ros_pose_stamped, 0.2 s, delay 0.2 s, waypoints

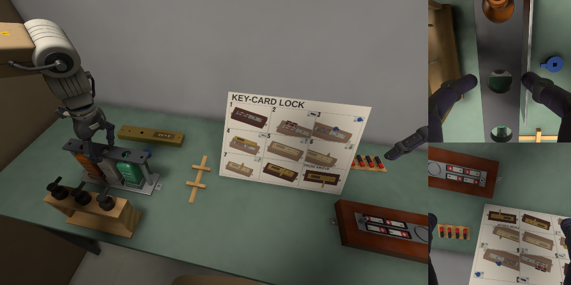R 310 -357 374, 0 0 -100, 0 100 0, 126, tips 0 -74 146, 0 74 147. L 446 346 175, 1 10 -100, 99 -15 0, 46, tips 0 31 146, 0 -31 147. Base. Head 3 49. Camera 94 4 632, 66 3 -75, 5 -100 0
right_pose: {position: {x: 0.3098, y: -0.3568, z: 0.3742}, orientation: {x: -0.001, y: -1.000, z: 0.000, w: 0.001}}
right_gripper: {position: 0.1261}
right_thumb: {thumb_x: 0.0000, thumb_y: -0.0744, thumb_z: 0.1461}
right_index: {index_x: 0.0000, index_y: 0.0736, index_z: 0.1467}
left_pose: {position: {x: 0.4463, y: 0.3459, z: 0.1748}, orientation: {x: -0.758, y: -0.651, z: -0.035, w: 0.033}}
left_gripper: {position: 0.0463}
left_thumb: {thumb_x: 0.0000, thumb_y: 0.0315, thumb_z: 0.1461}
left_index: {index_x: 0.0000, index_y: -0.0314, index_z: 0.1470}
base: {forward: 0.0000, left: 0.0000, turn_left: 0.000}
head: {pan: 0.050, tilt: 0.852}

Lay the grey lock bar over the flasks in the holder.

right_pose: {position: {x: 0.3103, y: -0.3565, z: 0.3742}, orientation: {x: -0.001, y: -1.000, z: 0.000, w: 0.000}}
left_gripper: {position: 0.0372}
left_thumb: {thumb_x: 0.0000, thumb_y: 0.0265, thumb_z: 0.1461}
left_index: {index_x: 0.0000, index_y: -0.0254, index_z: 0.1470}
base: {forward: 0.0000, left: -0.0001, turn_left: 0.000}
